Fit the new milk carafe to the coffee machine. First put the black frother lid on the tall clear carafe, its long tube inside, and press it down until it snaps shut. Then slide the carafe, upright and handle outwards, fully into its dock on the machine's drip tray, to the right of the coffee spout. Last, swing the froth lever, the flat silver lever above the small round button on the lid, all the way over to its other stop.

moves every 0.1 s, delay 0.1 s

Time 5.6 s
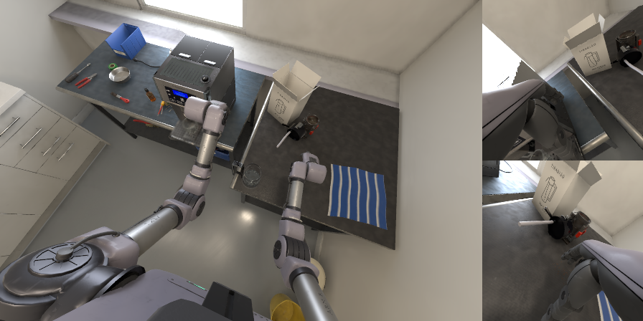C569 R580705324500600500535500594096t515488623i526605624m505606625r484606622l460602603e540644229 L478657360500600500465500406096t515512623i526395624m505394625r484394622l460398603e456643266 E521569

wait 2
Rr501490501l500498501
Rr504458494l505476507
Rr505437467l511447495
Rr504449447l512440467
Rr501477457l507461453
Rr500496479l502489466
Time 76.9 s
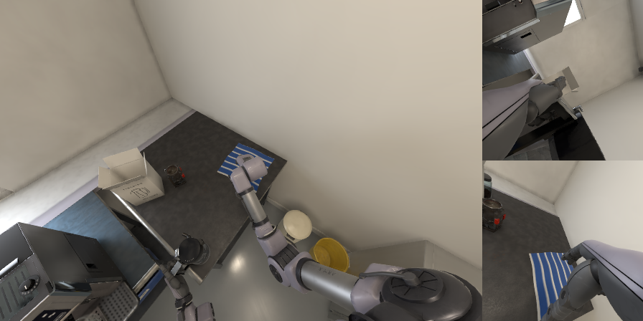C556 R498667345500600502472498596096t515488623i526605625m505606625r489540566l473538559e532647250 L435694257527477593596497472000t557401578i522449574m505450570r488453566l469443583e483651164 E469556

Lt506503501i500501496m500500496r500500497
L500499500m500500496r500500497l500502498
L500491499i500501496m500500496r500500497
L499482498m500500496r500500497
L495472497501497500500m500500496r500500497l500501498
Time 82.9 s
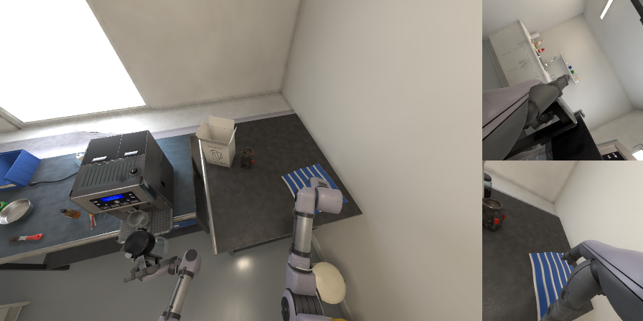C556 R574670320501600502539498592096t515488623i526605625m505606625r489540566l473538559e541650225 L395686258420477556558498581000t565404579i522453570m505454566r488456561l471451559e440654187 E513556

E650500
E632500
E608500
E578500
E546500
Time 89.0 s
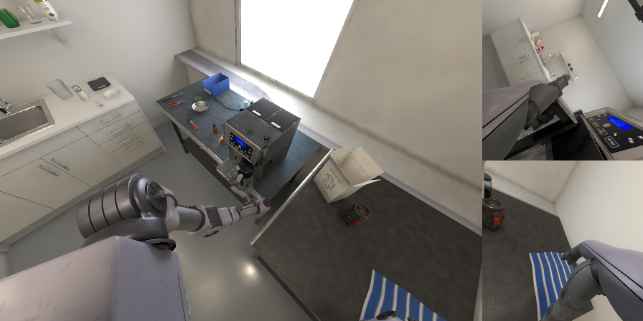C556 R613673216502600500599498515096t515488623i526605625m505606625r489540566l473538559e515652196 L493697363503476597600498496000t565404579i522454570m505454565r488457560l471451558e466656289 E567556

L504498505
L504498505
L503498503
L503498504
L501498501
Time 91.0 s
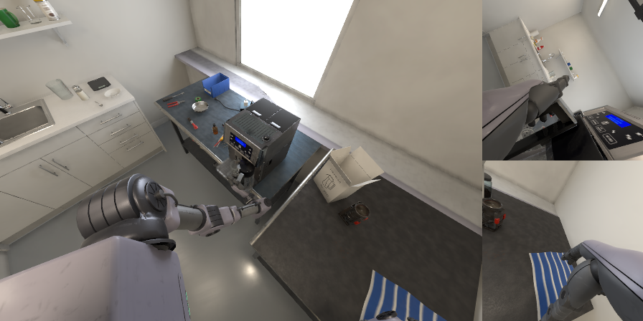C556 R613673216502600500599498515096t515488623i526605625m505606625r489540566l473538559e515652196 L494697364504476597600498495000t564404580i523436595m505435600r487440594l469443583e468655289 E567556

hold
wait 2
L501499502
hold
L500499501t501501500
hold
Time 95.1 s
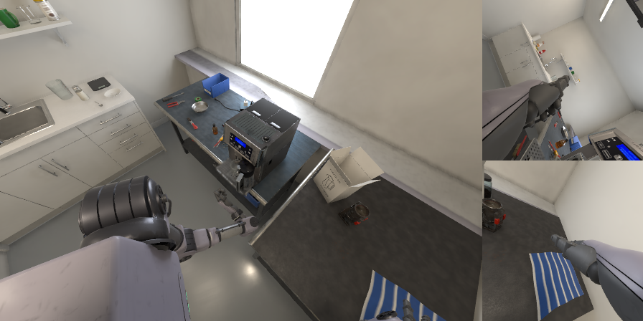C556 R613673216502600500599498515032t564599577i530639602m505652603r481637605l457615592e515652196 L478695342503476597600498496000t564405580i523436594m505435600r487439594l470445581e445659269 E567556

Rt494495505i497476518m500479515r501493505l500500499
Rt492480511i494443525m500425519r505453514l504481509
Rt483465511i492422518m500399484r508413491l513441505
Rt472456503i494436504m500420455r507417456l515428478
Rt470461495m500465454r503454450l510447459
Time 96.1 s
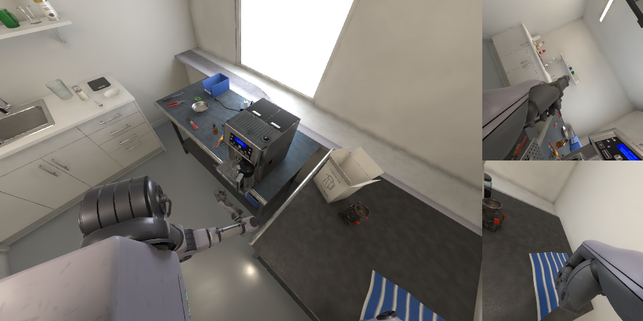C556 R613673216502600500599498515000t524545583i520548625m505543574r489540567l473537560e515652196 L478695342503476597600498496000t564405580i523436595m505435600r487439594l470445581e445659269 E567556

Rt499499498i500499500 Lt497496497i504451519m500463522r498479519l498491511
Rt499500498 Lt495494496i506431502m500430511r495445519l494469520
Lt493494497i506444489m500432495r494431504l489449512
Rt498501499 Li503472485m500456485r495446489l488445493
Lt495497499i501491492m500485490r497473486l494470490
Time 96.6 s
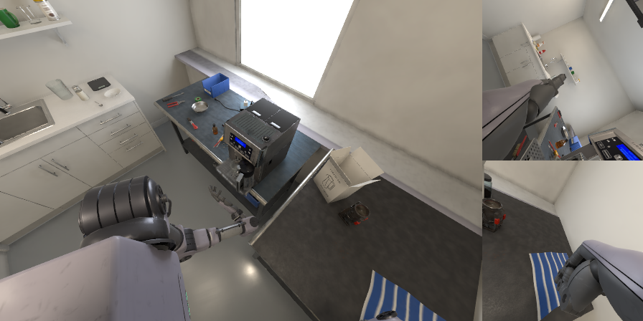C556 R613673216502600500599498515000t522544581i520547624m505543574r489540566l473537560e515652196 L478695342503476597600498496023t558397575i530363603m505356611r481369609l459394598e445659269 E567556

Lt499500500i500500501m500497497r499491492
Lt501509506i497525519m500524513r501506504
Lt496522512i494557529m500571513r505547518l504519510
Lt484535512i492579520m500596479r508588498l513560505
Lt469542503i494565506m500574453r507585460l515573478
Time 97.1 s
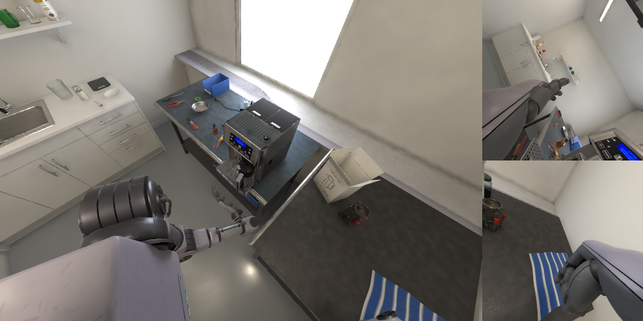C556 R613673216502600500599498515000t521544581i520547624m505543574r489540566l473537560e515652196 L478695342503476597600498496000t556408586i526398625m505403625r483390618l460396598e445659269 E567556

Lt469544492i497537497m500532455r503550447l510553459
Lt477537483l503520464
Lt482535477r500501488
Lt483534477i500496501l500501495
Lt487540480i500498500l500500498 B499502504
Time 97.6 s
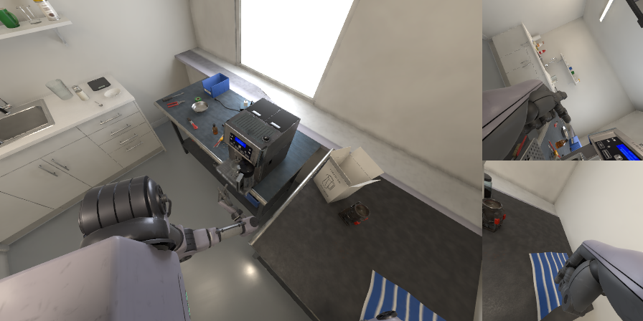C556 R613673216502600500599498515000t521544581i520547624m505543574r489540566l473537560e515652196 L478695342503476597600498496000t535407588i520454624m505456575r489460567l473463561e445659269 E567556

Lt494545511i501491502 B496508514
Lt495532517i502479508 B493517528
Lt494534518 B489525542
Lt496532517i502478511 B485531554
Lt496533518i502470515 B482536564
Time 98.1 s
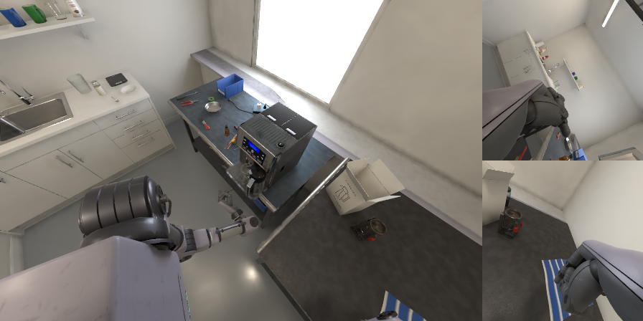C556 R613675221502600500598498518000t521544581i520547624m505543574r489540566l473537560e515655197 L473698341500476597600498500000t530425566i518481604m505456575r489460566l473462559e443662268 E567556

L499500500t495535520i502470516 B480540570
Lt497534519 B479543574
Lt496534519i503467519 B479543575
Lt495536520 B480541573
Lt495536519 B481538567
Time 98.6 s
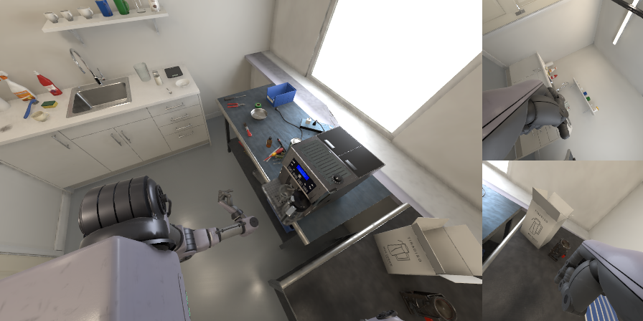C555 R611668226502600500598498519000t521544581i520547624m505543574r489540566l473537560e513648201 L471691345500476597600498500000t530425566i518484597m505456575r489460566l473462559e441655271 E567556

Lt496534519 B483534559
B487528549
Lt495536519 B490521537
Lt495536520i503464523 B494513524
Lt497534519
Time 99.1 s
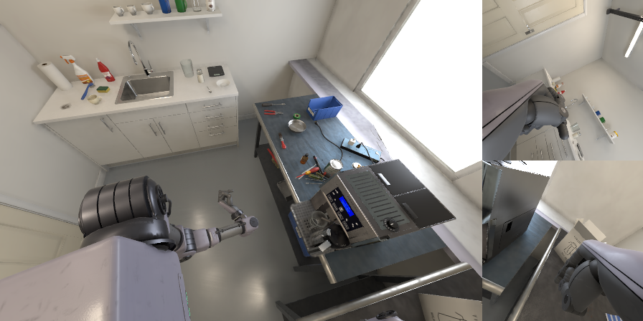C556 R614671216502600500599498515000t521544581i520547624m505543574r489540566l473537560e516650194 L478693340503476597600499497000t530425566i518484597m505456575r489460566l473462559e446657267 E567556

Lt495534518i502471521
Lt495536519i502470521
Lt495536520
Lt496534519
Lt495534518
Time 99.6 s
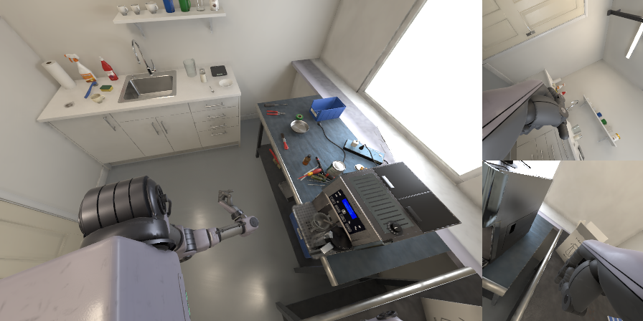C555 R612667214502600500599498514000t521544581i520547624m505543574r489540566l473537560e513647195 L478689341505476597600498495000t530425566i518484596m505456575r489460566l473462559e445653269 E567556

Lt494536519i502469521
Lt494536520
Lt496535520i502468522
Lt495534518
Lt494536520i502467522 E498500
Lt496534519i503465523 E484501
Lt496535520 E458502
Lt495534520i503464524 E424504
Lt494536519 E392505
Lt495534519i502470521 E368506
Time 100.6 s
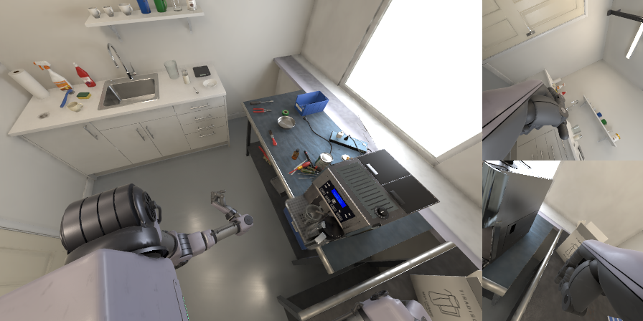C557 R617670224502600500597498524000t521544581i520547624m505543574r489540566l473537560e520650195 L470693337495476597600498505000t530425566i518484597m505456575r489460566l473462559e445657261 E556556

Lt494536520 E356507
Lt494534520 E355507
Lt495534518 E365506
Lt495534520 E388505
Lt494536520 E420504
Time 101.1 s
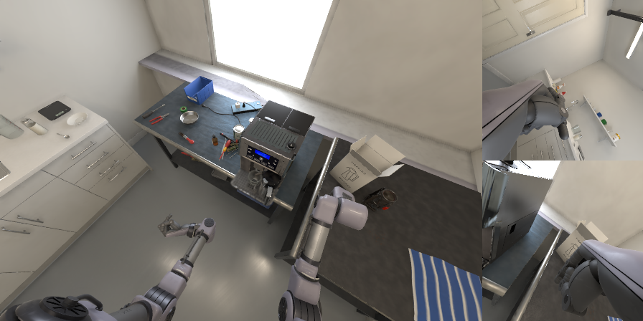C558 R592668302502600502559498581000t521544581i520547624m505543574r489540566l473537560e538648217 L408691293433476570573498569000t530425566i518484597m505456575r489460566l473462559e437655219 E517558

Lt496534519
Lt495534518
Lt494536519
Lt494536520
Lt496534520
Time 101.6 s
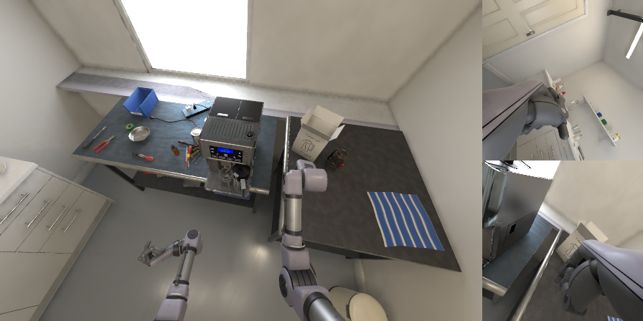C559 R561668331501600502527498596000t521544581i520547624m505543574r489540566l473537560e539648233 L391691260413476543545498589000t530426566i518484597m505456575r489460566l473462559e443655200 E501559

Lt495534518
Lt494536520
Lt497530520i502470520
Lt503521520i504449527m500500511r500501504
Lt514509524i507422527m500481539r500496526l500500511
Lt523496522i510389515m500433548r498460552l498485536
Lt524480507i511386485m500401521r492408535l489444541
Lt515471491i506440471m500410487r491402503l483419515
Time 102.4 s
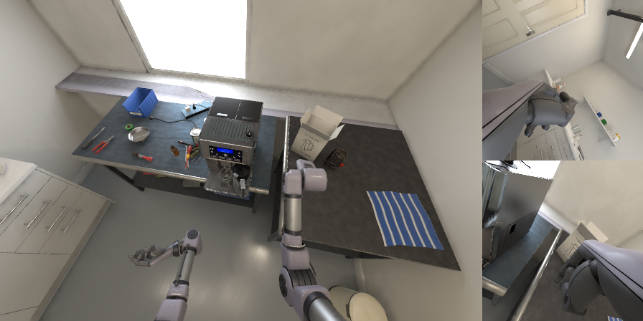C559 R560668332501600502527498596000t521544581i520547624m505543574r489540566l473537560e539648233 L391691259413476543545498590021t554424590i528379616m505395627r486422620l470447597e444655200 E501559

Lt503477487i503476479r494435479
Lt498487491i501493492
Lt496493496i500498497m500497496r499494494l498492493
Lt501499500i500502502l499496496
Lt500505504i498518517m500515512r500504504
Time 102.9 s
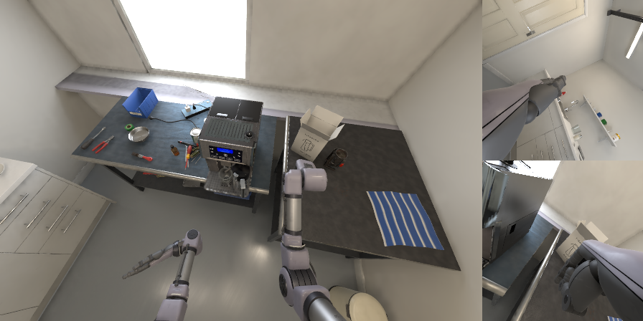C559 R560668332501600502527498596000t521544581i520547624m505543574r489540566l473537560e539648233 L391691259413476543545498590033t558400577i530356596m505347603r480356598l456381589e444655200 E501559

Lt496519510i495546529m500563523r504536521l503513510
Lt486532511i492576524m500599496r508584511l511551516
Lt474542504i493574508m500588459r508595470l516578490
Lt469540495i496546497m500546451r505564450l513565461
Lt478524494
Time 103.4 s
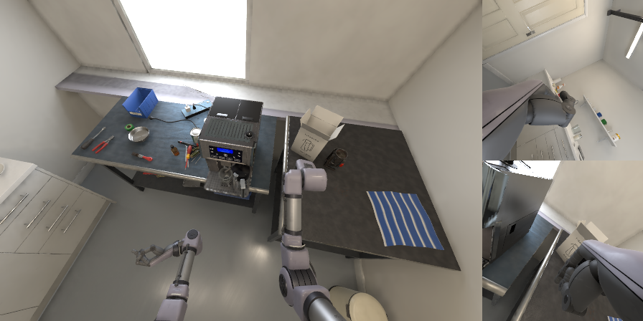C559 R560668332501600502527498596000t521544581i520547624m505543574r489540566l473537560e539648233 L391691259413476543545498590000t534443586i521451625m505455583r489458583l472457582e444655200 E501559

Lt490512497m500501492
Lt494505495m500500497r500500494l500500493
R498501500500498500500 L500496504500502502500t492504495i501488505
R493505501500494501500 L499486513500506508500t493505496i501487505
R487509501499489502500 L500476524500512515500t493505495
